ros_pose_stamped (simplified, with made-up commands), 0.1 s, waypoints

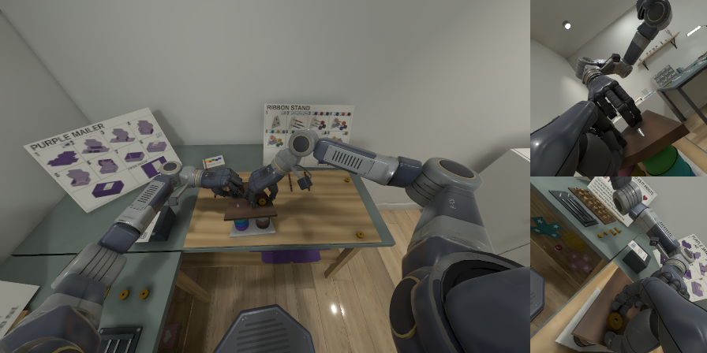R 440 -55 164, 0 0 -100, -4 100 0, 32, tips 15 23 124, 24 70 125, 6 70 125, -10 40 66, -21 39 59. L 483 13 154, -18 -69 -70, 18 67 -72, 0, tips 21 -44 80, 17 -48 124, 6 -44 75, -10 -40 66, -23 -38 59. Base. Camera 109 -13 642, 67 -10 -73, -15 -99 0
right_pose: {position: {x: 0.4403, y: -0.0547, z: 0.1645}, orientation: {x: -0.022, y: 1.000, z: 0.000, w: 0.000}}
right_gripper: {position: 0.0318}
right_thumb: {thumb_x: 0.0147, thumb_y: 0.0233, thumb_z: 0.1241}
right_index: {index_x: 0.0242, index_y: 0.0702, index_z: 0.1254}
right_middle: {middle_x: 0.0059, middle_y: 0.0700, middle_z: 0.1248}
right_ring: {ring_x: -0.0101, ring_y: 0.0404, ring_z: 0.0661}
right_little: {little_x: -0.0211, little_y: 0.0390, little_z: 0.0592}
left_pose: {position: {x: 0.4826, y: 0.0132, z: 0.1543}, orientation: {x: -0.121, y: -0.914, z: 0.385, w: 0.049}}
left_gripper: {position: 0.0000}
left_thumb: {thumb_x: 0.0213, thumb_y: -0.0442, thumb_z: 0.0801}
left_index: {index_x: 0.0171, index_y: -0.0479, index_z: 0.1244}
left_middle: {middle_x: 0.0059, middle_y: -0.0436, middle_z: 0.0748}
left_ring: {ring_x: -0.0098, ring_y: -0.0403, ring_z: 0.0660}
left_little: {little_x: -0.0227, little_y: -0.0385, little_z: 0.0594}
base: {forward: 0.0000, left: 0.0000, turn_left: 0.000}

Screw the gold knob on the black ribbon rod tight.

right_pose: {position: {x: 0.4411, y: -0.0546, z: 0.1632}, orientation: {x: -0.343, y: 0.940, z: -0.002, w: -0.001}}
right_gripper: {position: 0.0324}
right_thumb: {thumb_x: 0.0147, thumb_y: 0.0233, thumb_z: 0.1240}
right_index: {index_x: 0.0242, index_y: 0.0706, index_z: 0.1255}
right_ring: {ring_x: -0.0101, ring_y: 0.0404, ring_z: 0.0649}
right_little: {little_x: -0.0212, little_y: 0.0391, little_z: 0.0586}
left_pose: {position: {x: 0.4830, y: 0.0126, z: 0.1423}, orientation: {x: -0.120, y: -0.917, z: 0.378, w: 0.051}}
left_thumb: {thumb_x: 0.0210, thumb_y: -0.0439, thumb_z: 0.0798}
left_index: {index_x: 0.0206, index_y: -0.0335, index_z: 0.1180}
left_middle: {middle_x: 0.0059, middle_y: -0.0436, middle_z: 0.0747}
left_ring: {ring_x: -0.0102, ring_y: -0.0405, ring_z: 0.0656}
left_little: {little_x: -0.0227, little_y: -0.0385, little_z: 0.0593}
base: {forward: -0.0002, left: 0.0002, turn_left: 0.000}
